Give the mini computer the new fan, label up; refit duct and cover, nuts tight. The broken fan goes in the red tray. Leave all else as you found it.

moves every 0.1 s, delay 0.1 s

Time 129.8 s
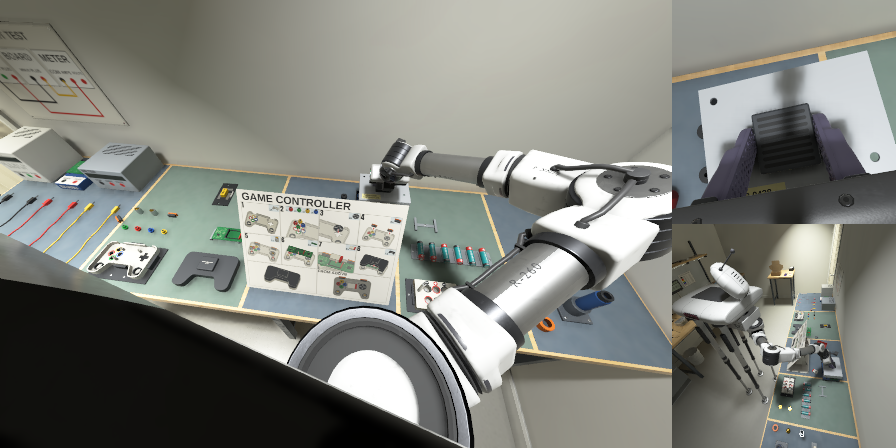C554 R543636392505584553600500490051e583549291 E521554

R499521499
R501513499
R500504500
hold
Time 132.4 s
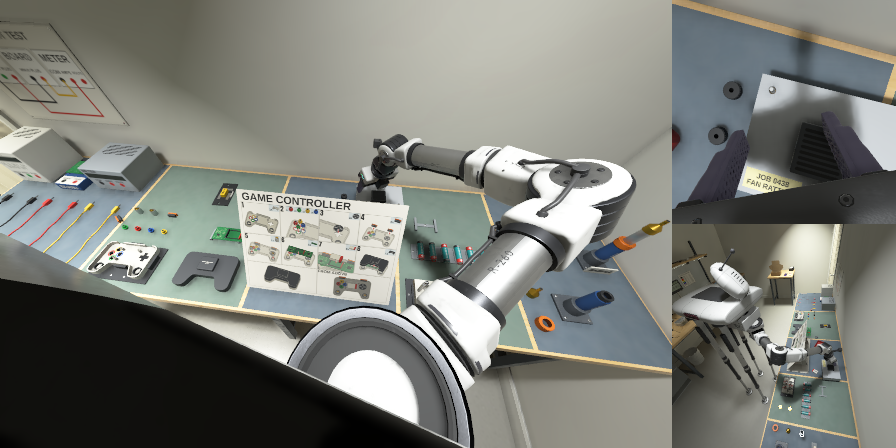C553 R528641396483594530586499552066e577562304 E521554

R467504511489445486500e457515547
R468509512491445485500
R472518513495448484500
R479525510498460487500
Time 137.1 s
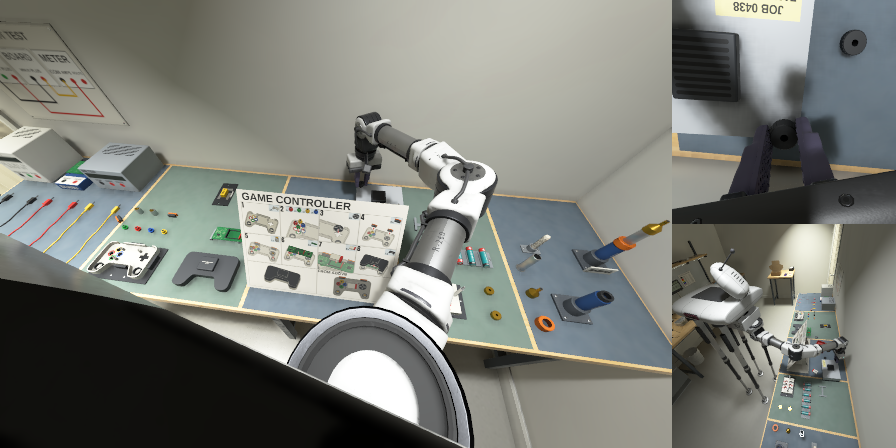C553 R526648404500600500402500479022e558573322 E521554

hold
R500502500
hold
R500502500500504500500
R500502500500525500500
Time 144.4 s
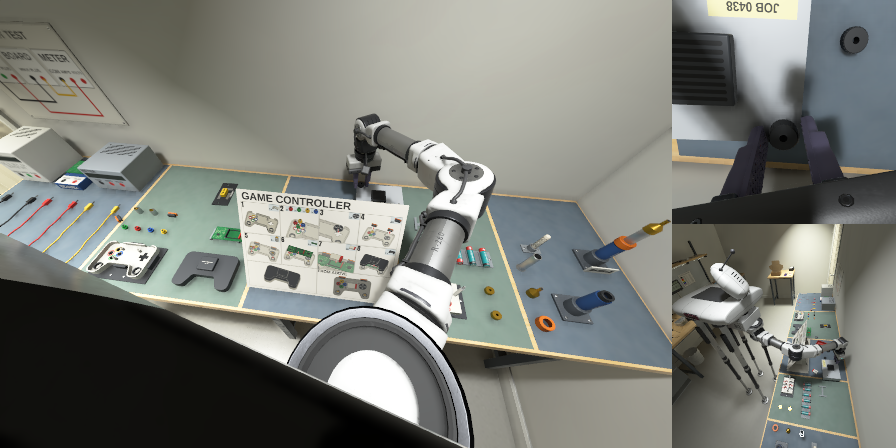C554 R526649404500600500402500480031e558573322 E521554

hold
hold
R500500500500504500500
R500500500500525500500
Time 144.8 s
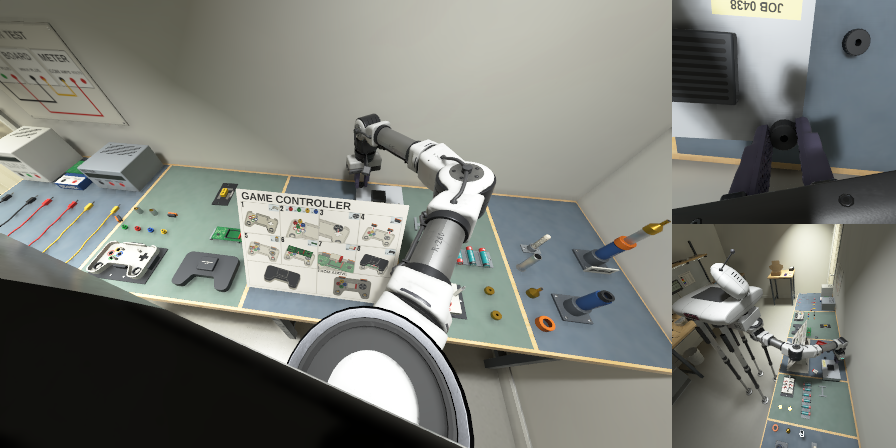C554 R526649404500600500402500480022e558573322 E521554

R500500500500548500500
R500500500500560500500
R500500499500562500500
R500500499500562500500
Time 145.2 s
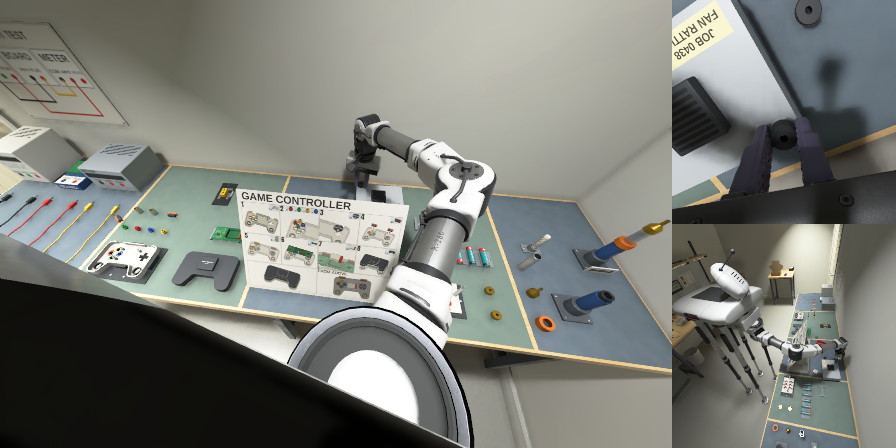C554 R526649404500600500411500545022e558572322 E521554

R500500499500562500500
R500500499500562500500e498494502
R500500499500562500500
R500500499500562500500
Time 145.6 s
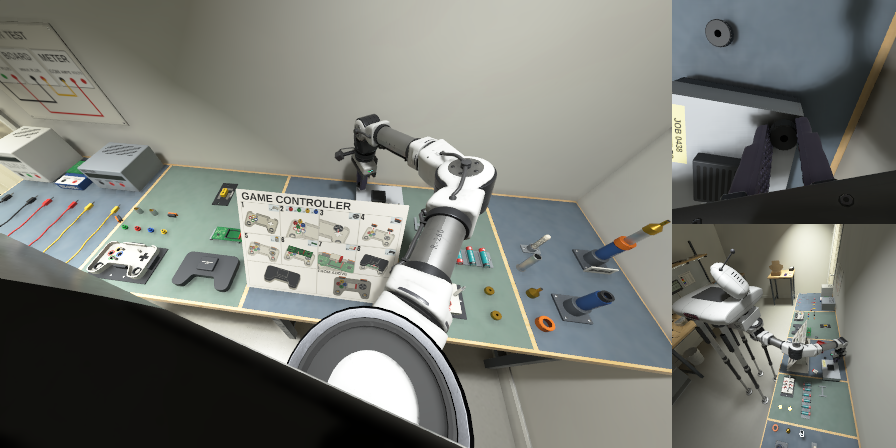C554 R526649404500600500479500598022e558571322 E521554

R500500499500563501500
R500500499500563501500
R500500499500558500510
R500500499499537500509
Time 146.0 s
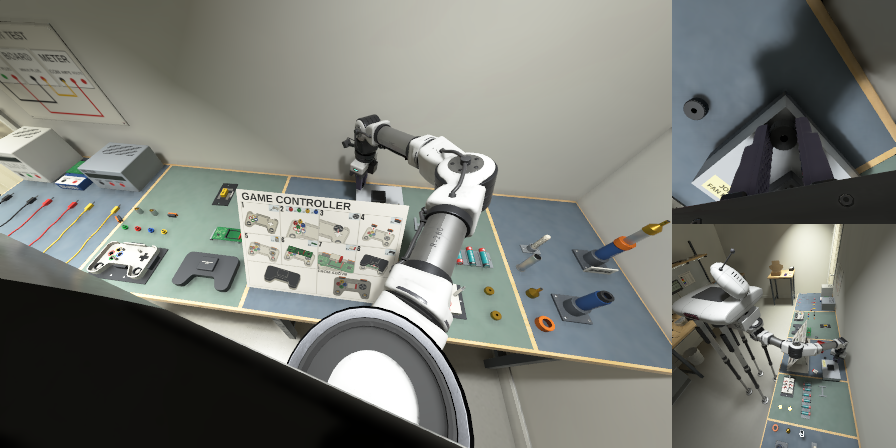C554 R526649404500600500563500578022e558569322 E521554

R500500499499515500500
hold
hold
hold
hold
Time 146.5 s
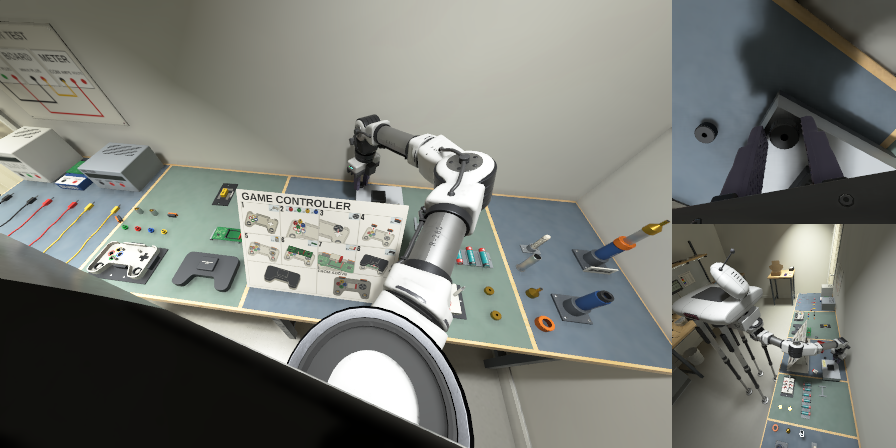C554 R526649404500600500579500562031e557568323 E521554

hold
R500500500500475500500
R500500500501450500500
R500500500501439500500
R500500500500438500500
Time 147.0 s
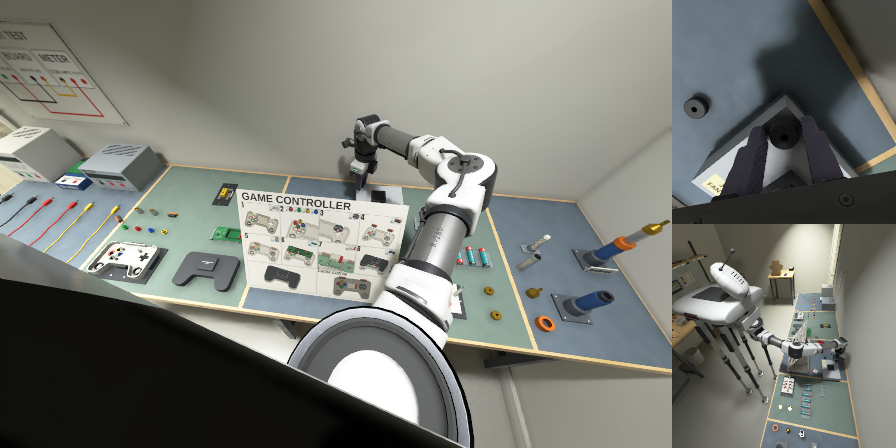C554 R526649404500600500544500590031e557569322 E521554

R500500500500438500500
R500500500500438500500
R501500500500438500500
R500500500500438500500
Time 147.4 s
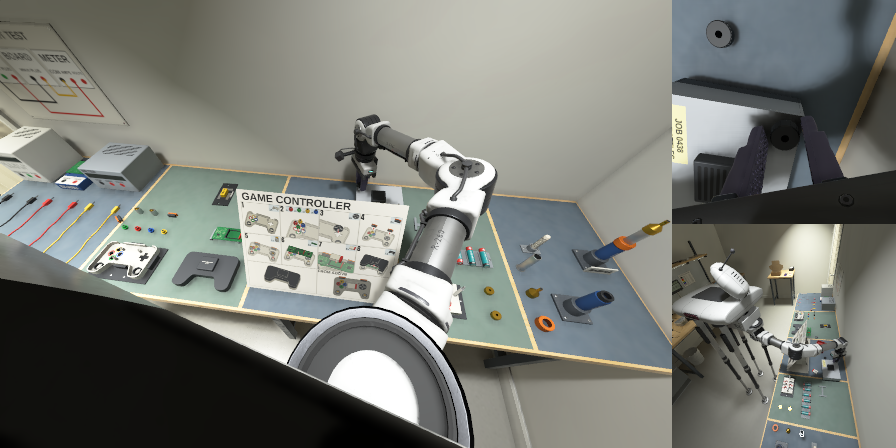C554 R526649404500600500458500591031e558571322 E521554

R500501500500438500500
R500501500500437500500
R501500500500437500500
R500499500500442500482
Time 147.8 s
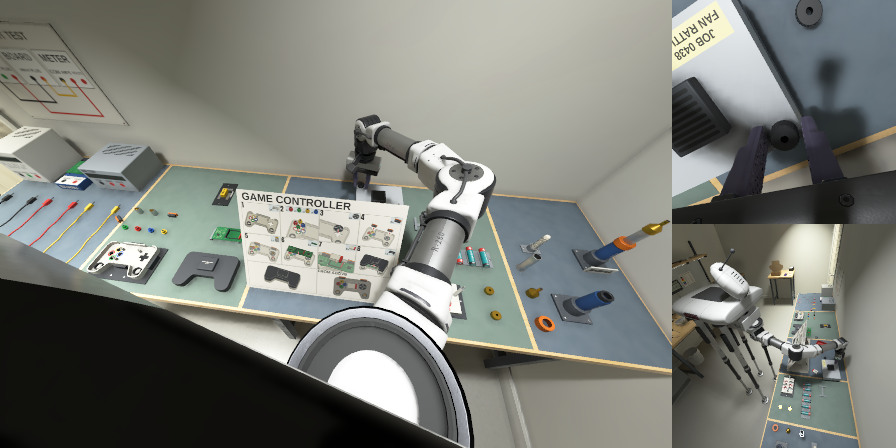C554 R526649404500600500403500524031e558573322 E521554

R500500500500463500500
R500500500500485500500
hold
R500500500500504500500
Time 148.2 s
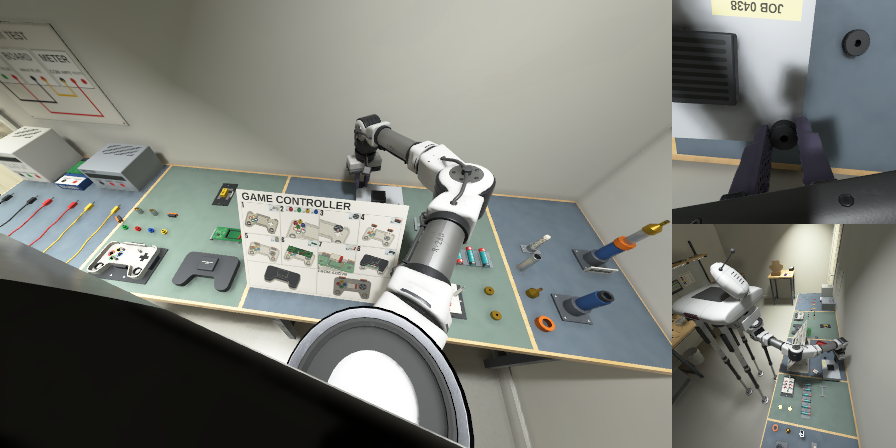C554 R526649404500600500402500479022e559574322 E521554

R500500500500525500500
R500500500500548500500
R500500500500560500500e498493502
R500500500500562500500
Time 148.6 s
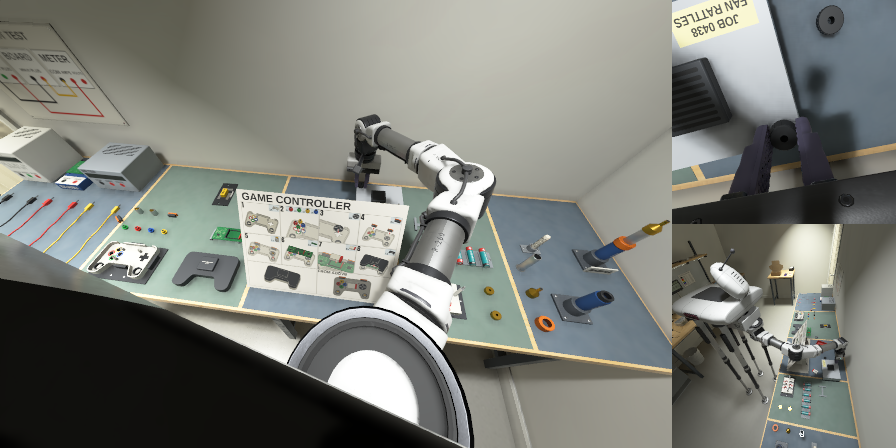C553 R526649404500600500403500524022e559573322 E521554

R500500500500562500500
R500500500500562500500
R500500500499562500500
R501501500499563500500
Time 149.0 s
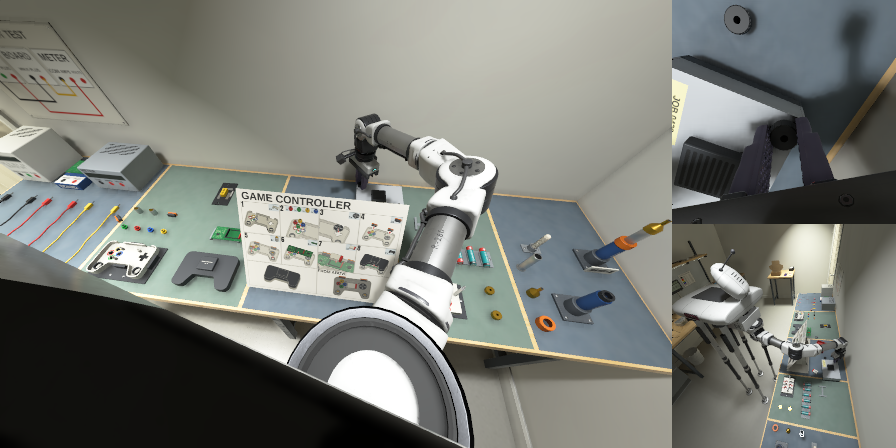C553 R526648404500600500468500595022e558570322 E521554

R501501499499563500500
R501501499499562500500
R500501499499562500500
R500501499499558500510
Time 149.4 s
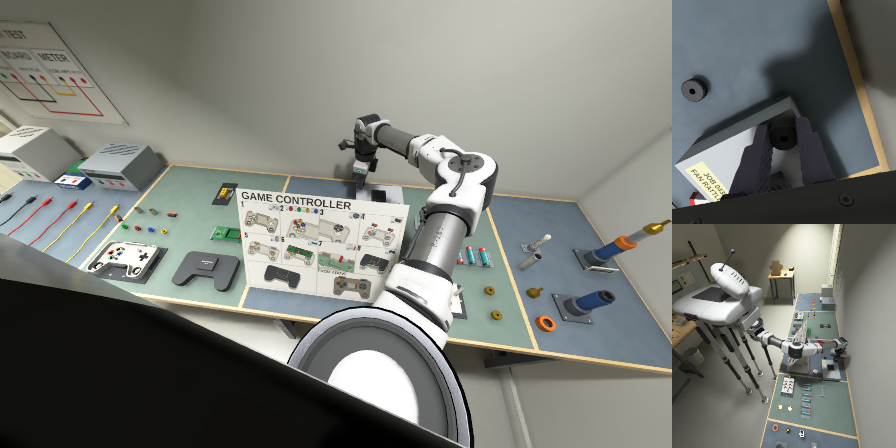C554 R526648404500600500544500590022e558568322 E521554

R500501499499538500509
hold
hold
R500501499499500500500
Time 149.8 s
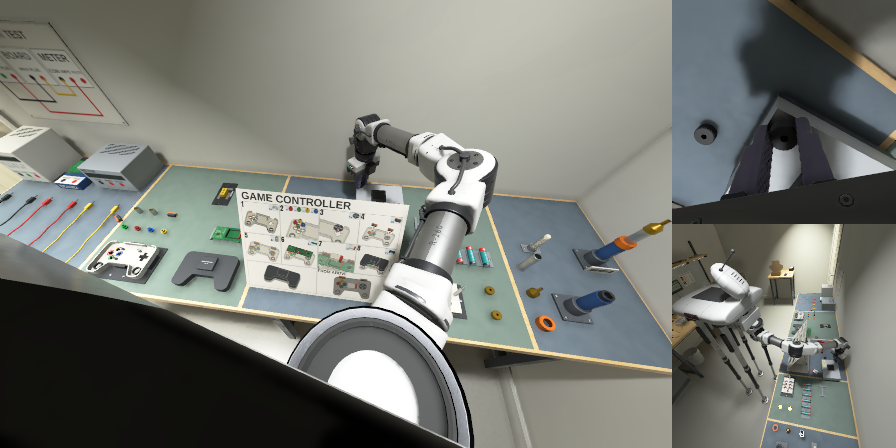C554 R526648404500600501579500562022e557567323 E521554

hold
hold
hold
R500499500500495500500
R500499500500475500500
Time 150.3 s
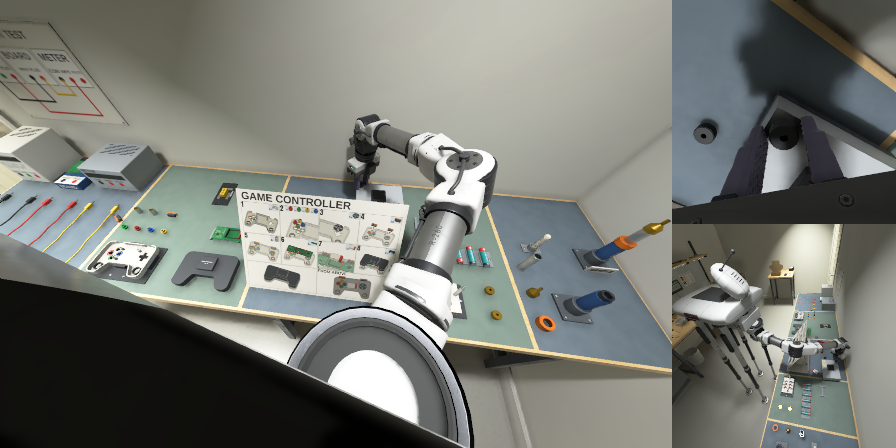C554 R526649404500600500578500562031e557567323 E521554

R500500500500453500500
R500500500500441500500
R500500500500438500500
R500500500500437500500
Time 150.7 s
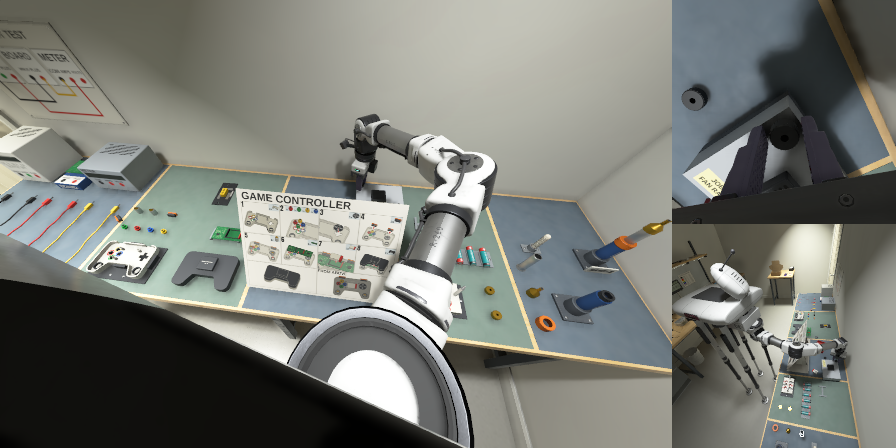C554 R526648404500600500524500597031e558569322 E521554

R500500500500437500500
R500500500500438500500
R500500500500438500500
R500500500500438500500
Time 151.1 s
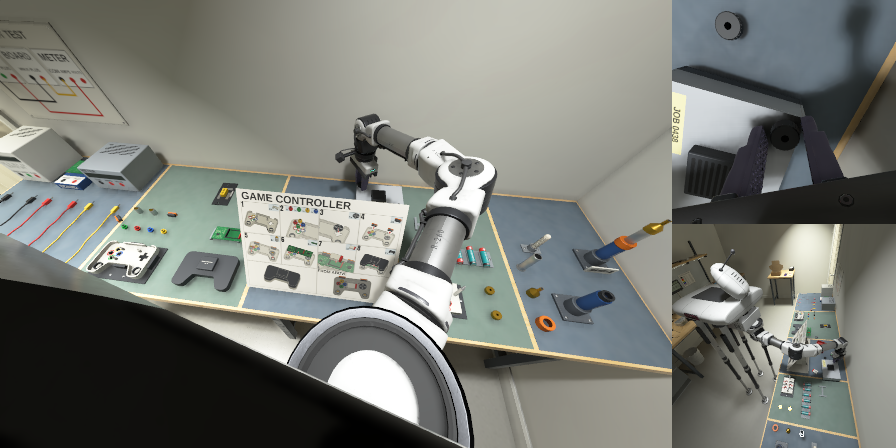C554 R526649404500600500448500585031e558571322 E521554

R500500500500438500500
R500500500500438500500
R500500500500442500482
R500500500500462500500
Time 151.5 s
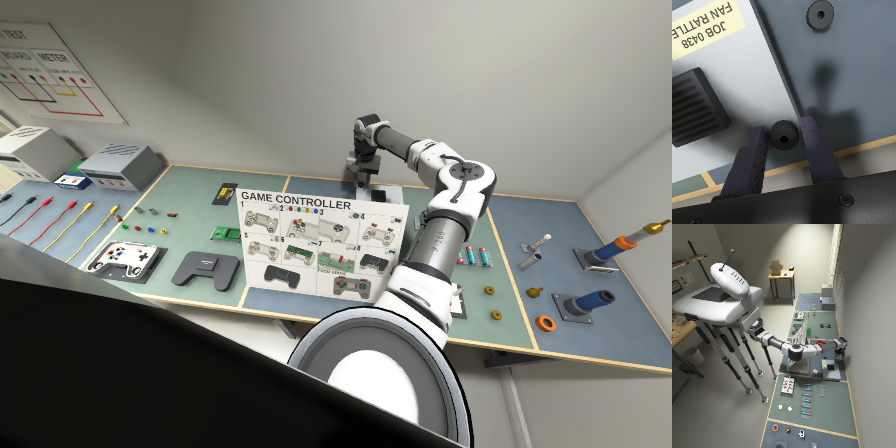C554 R526649404500600500401500513031e558573322 E521554

hold
hold
R500500500500500500500
R500500500
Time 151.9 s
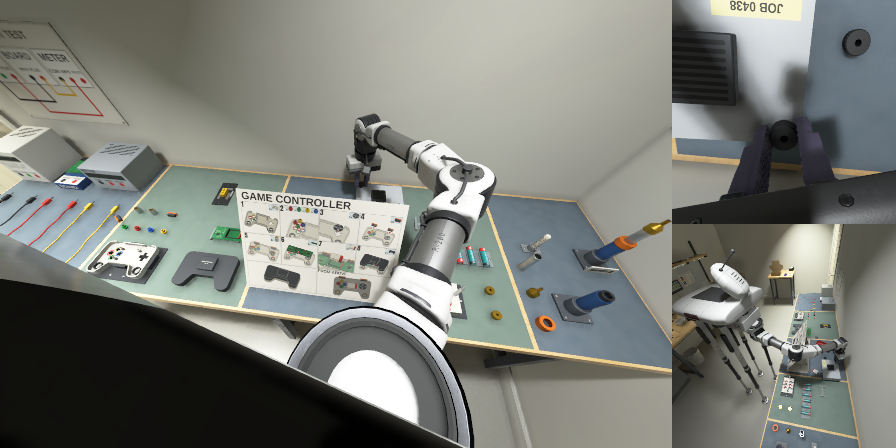C554 R526649404500600500402500480022e559573322 E521554

R500500500500504500500
R500500500500525500500
R500500500500547500500
R500500500500560500500
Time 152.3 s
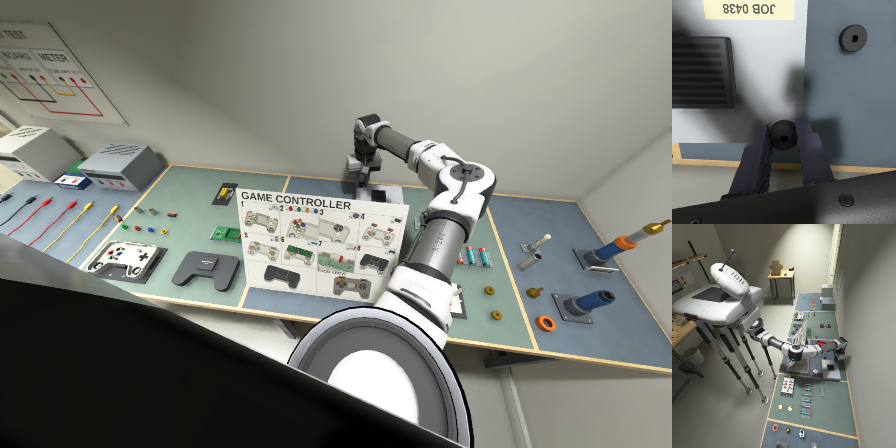C553 R526649404500600500400500503022e558573322 E521554

R500500500500562500500e499493500
R500500500500562500500
R500500500500562500500
R500500500500563500500
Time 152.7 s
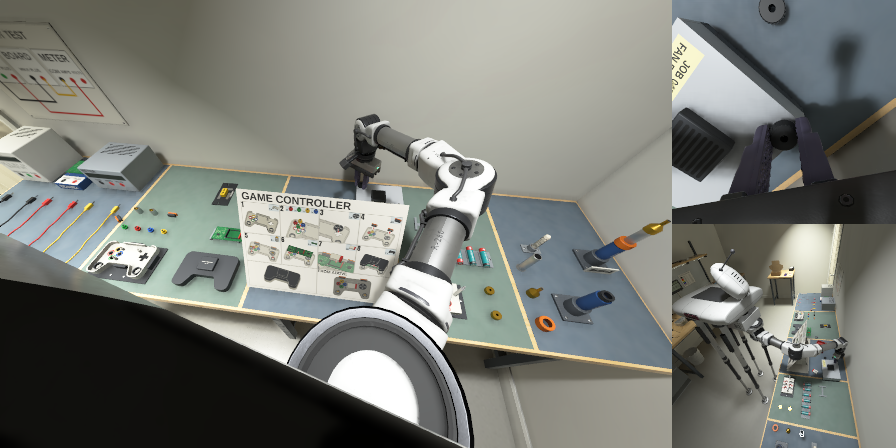C554 R526649404500600500430500572022e558571322 E521554

R501500500500562500500
R501500499500562500500
R501500499500562500500
R500500499500563500500
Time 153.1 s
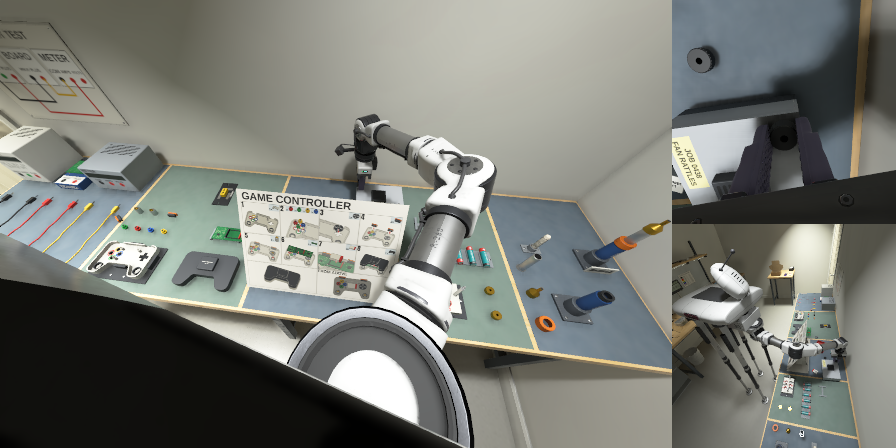C554 R526649404500600500523500597022e557569322 E521554

R500500499500559500510
R500500499500538500509
hold
hold
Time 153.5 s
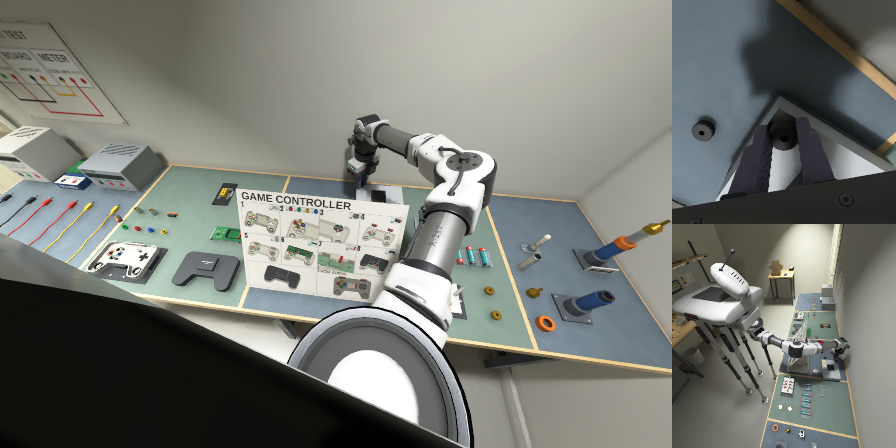C554 R526649404500600500577500563029e557568323 E521554

R500500500500496500500
R500500500500475500500
R500500500500452500500
R500500500500440500500
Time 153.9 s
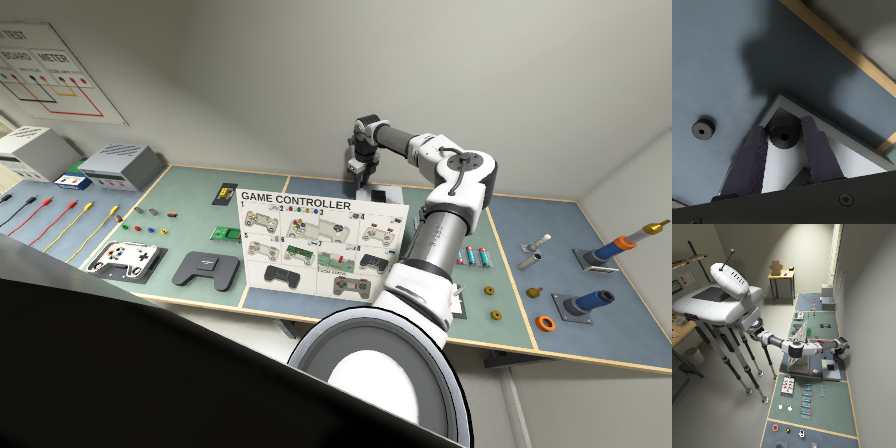C554 R526649404500600500570500572031e557568322 E521554

R500501500500438500500
R500501500500438500500
R500500500500438500500
R501499500500438500500
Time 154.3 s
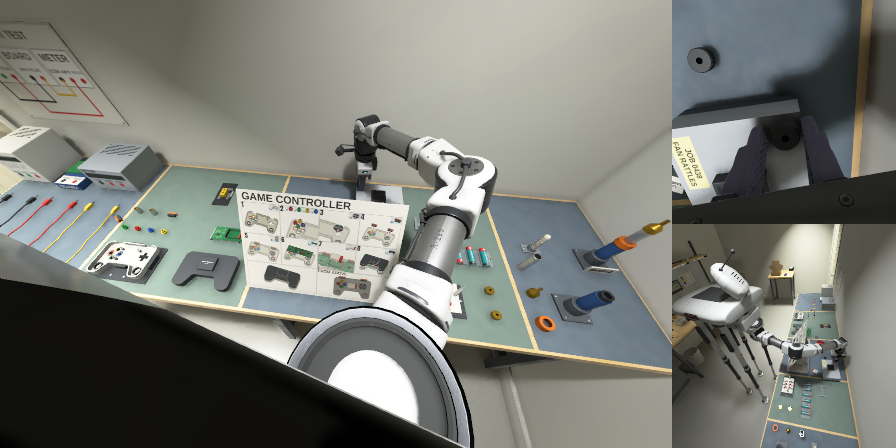C554 R526649404500600500479500598031e558571322 E521554

R500500500500438500500
R500500500500438500500
R500500500500442500482
R500500500500462500500
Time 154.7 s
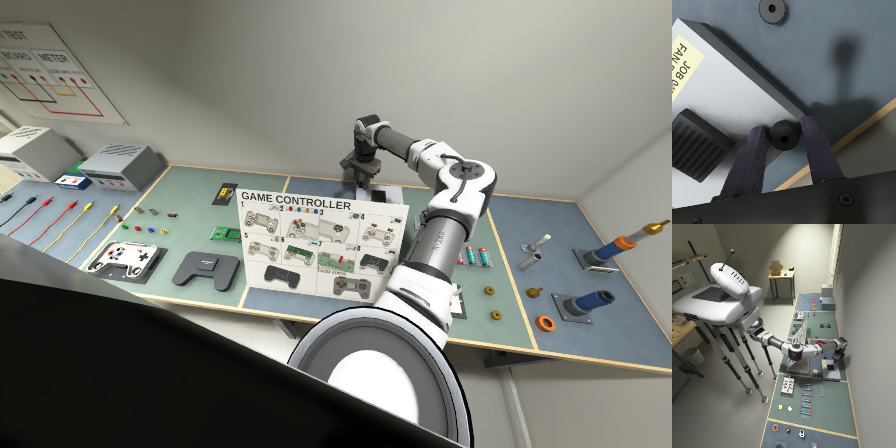C554 R526649404500600500416500555031e558572322 E521554

hold
hold
R500500501500500500500
hold
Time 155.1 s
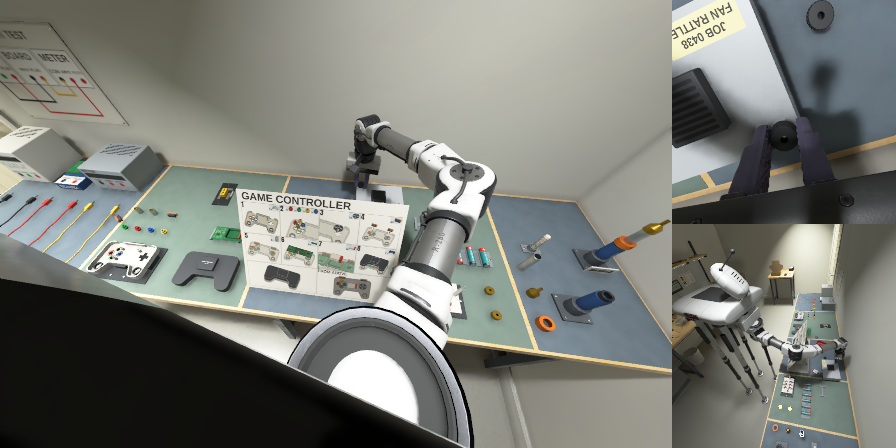C553 R526649404500600500403500524022e559573322 E521554

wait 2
R500500500500525500500
R500500500500550500500
R500500500500562500500
R501500500500562500500e498493502
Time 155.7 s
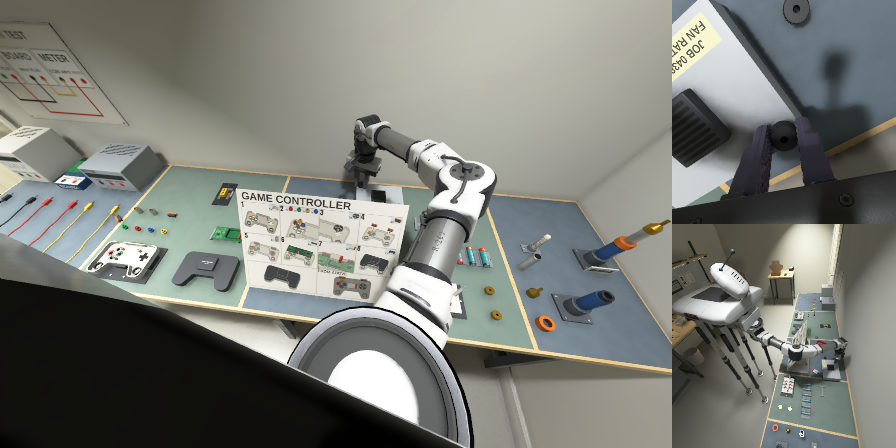C554 R526649404500600500416500555022e559572322 E521554

R501500500499562500500
R501500500499562500500
R501500500500562500500
R501500499500562500500
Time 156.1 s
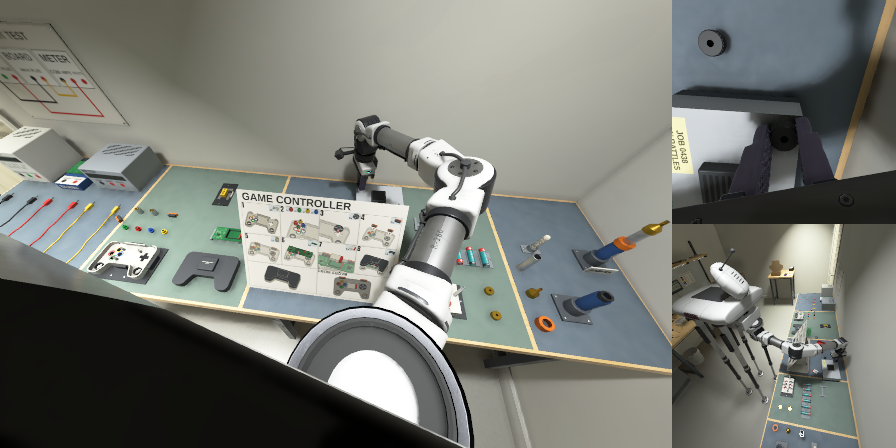C554 R526649404500600500490500599022e558570322 E521554

R501500499499563500500
R501500499499559500510
R501500499499538500508
hold
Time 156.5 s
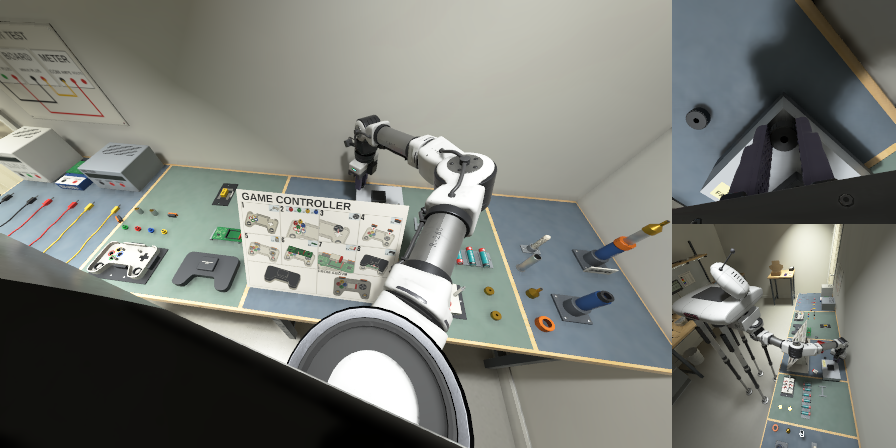C554 R526649404500600501575500566022e557568322 E521554

hold
hold
hold
R499500500500496500500
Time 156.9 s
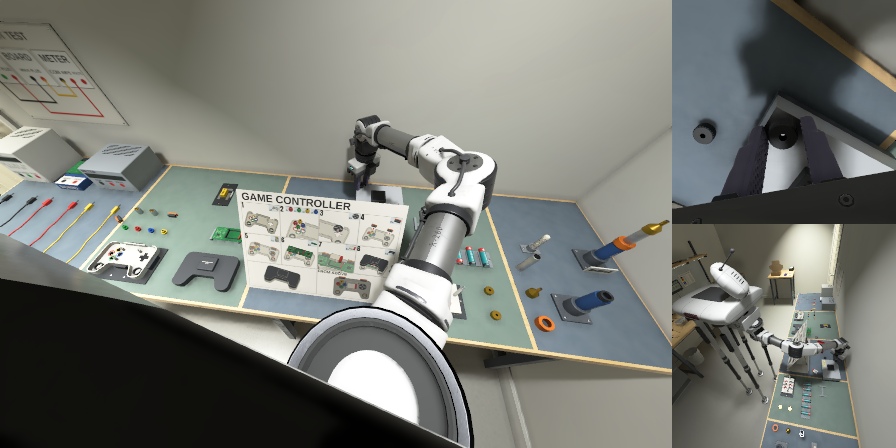C553 R526649404500600500579500562030e557568323 E521554

R499500500500475500500
R500500500500452500500
R500500500500441500500
R500501500500438500500
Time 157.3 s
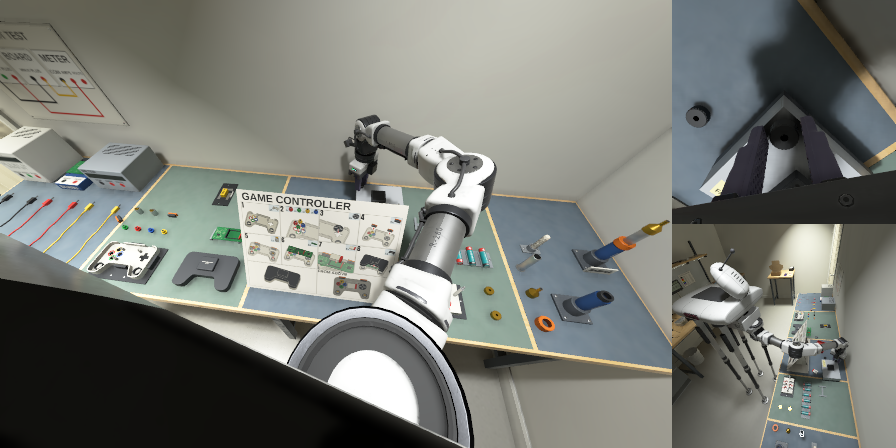C553 R526649404500600500544500590030e557570322 E521554

R500500500501438500500
R500500500501438500500
R500500500500438500500
R500500500500438500500
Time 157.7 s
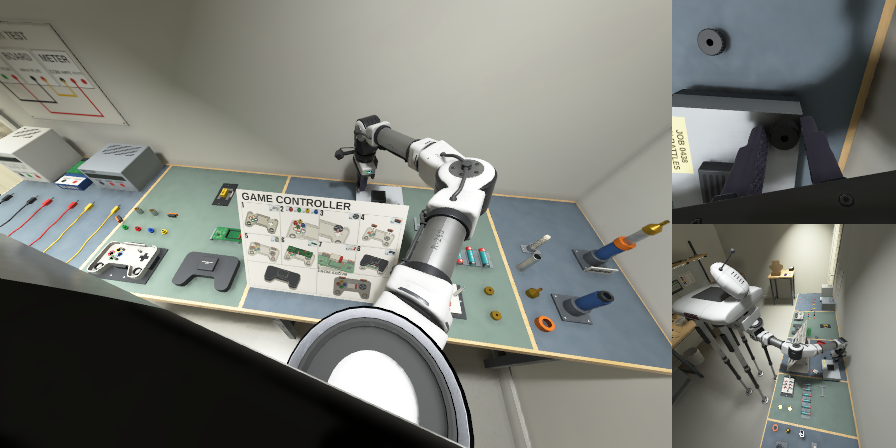C553 R526649404500600500458500591030e558572322 E521554

R500500500500438500500
R501500500500441500482
R500500500500462500500
R500500500500485500500
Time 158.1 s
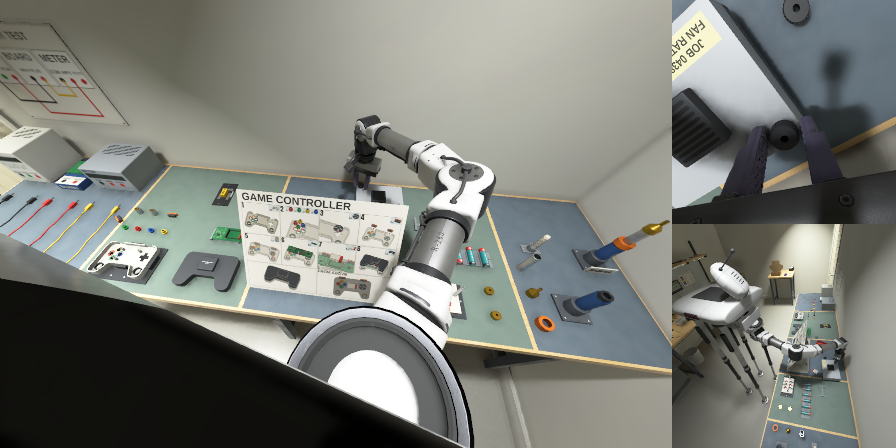C553 R526649404500600500404500529030e558573322 E521554

hold
hold
hold
R500500500500505500500
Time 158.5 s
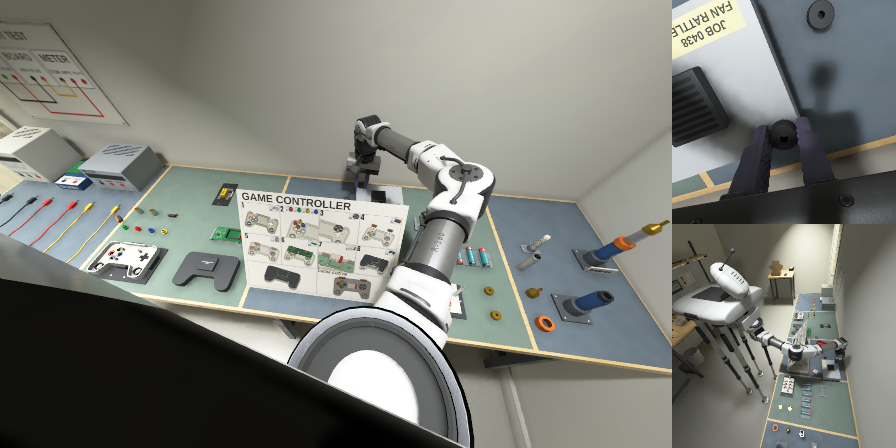C554 R526649404500600500403500524023e558573322 E521554

R500500500500525500500
R500500500500547500500
R500500500500559500500
R500500500500562500500
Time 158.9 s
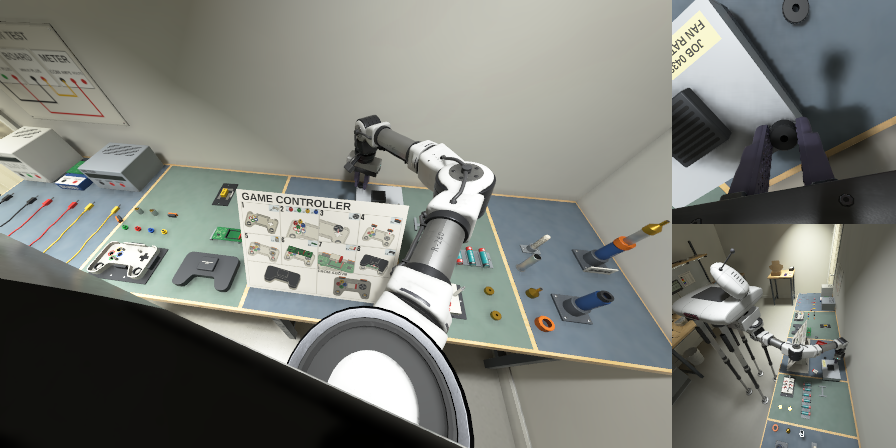C554 R526649404500600500416500555022e558573322 E521554

R500500499499563500500e498493501
R500500499499562500500
R500500499499562500500
R500500499499562500500
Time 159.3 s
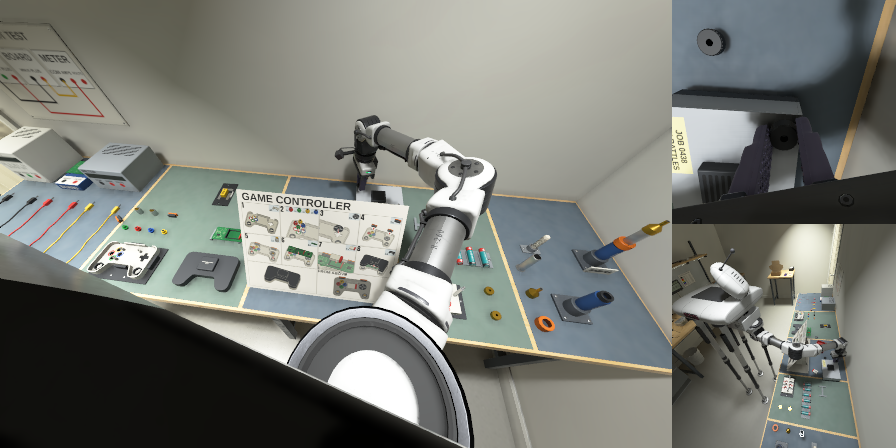C554 R526650404500600500490500599022e558571322 E521554

R500500499499563500500
R500500499499559500510
R500500499499538500508
hold
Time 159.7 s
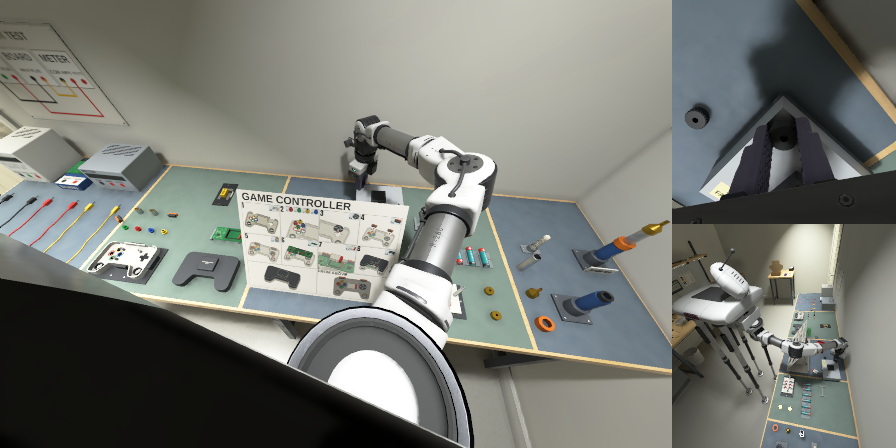C554 R526650404500600501570499571022e557568322 E521554

hold
hold
hold
R499500500500496500500
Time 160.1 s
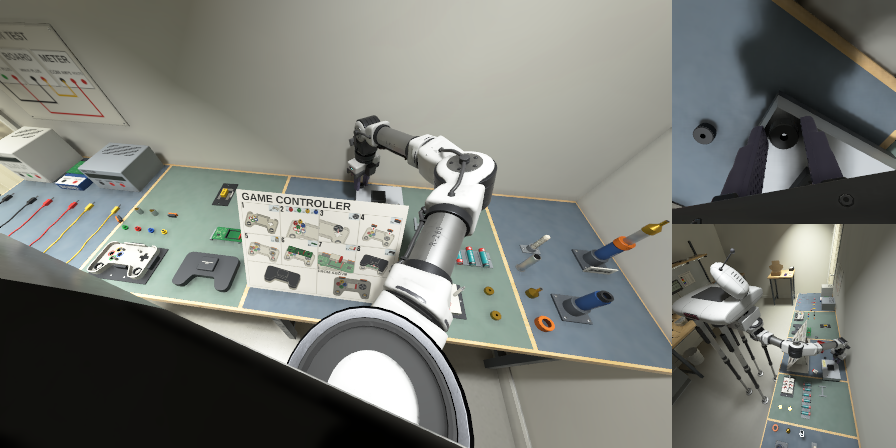C553 R526650404500600500579500562030e557568323 E521554

R500500500500475500500
R500500500500453500500
R500500500500441500500
R500500500500438500500
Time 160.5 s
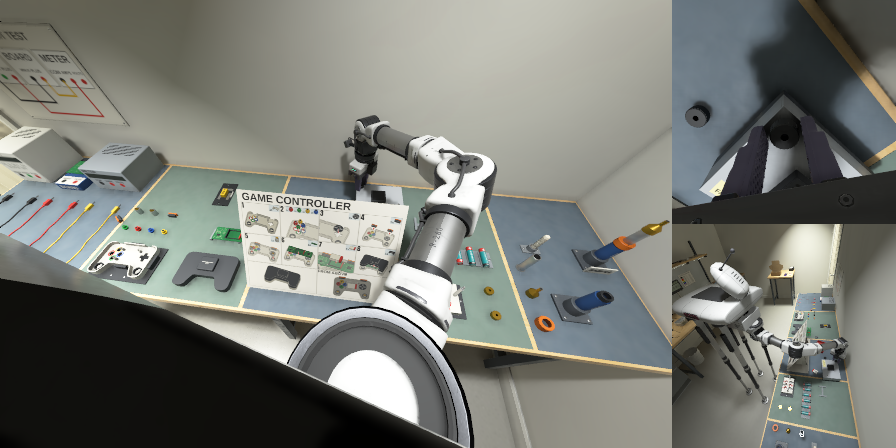C553 R526649404500600500545500590030e558570322 E521554

R500500500500437500500
R500500500500438500500
R501500500500438500500
R500500500500438500500
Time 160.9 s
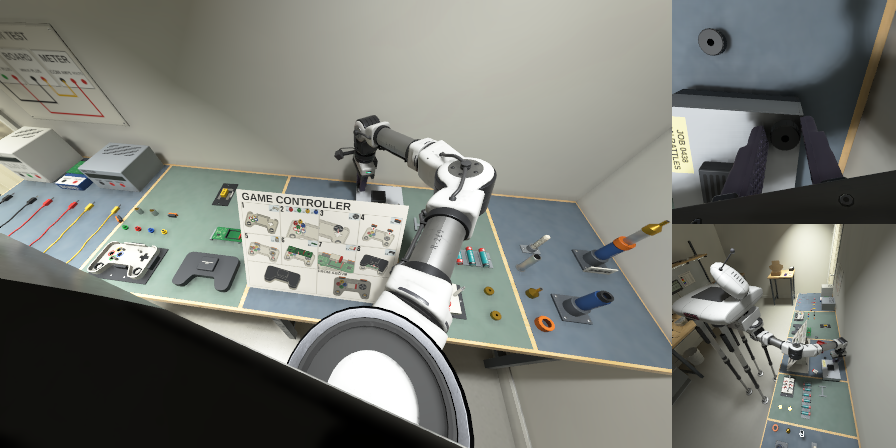C553 R526650404500600500468500595030e558571322 E521554

R500500500500438500500
R500500500500442500482
R501500500500462500500
R500500500500485500500
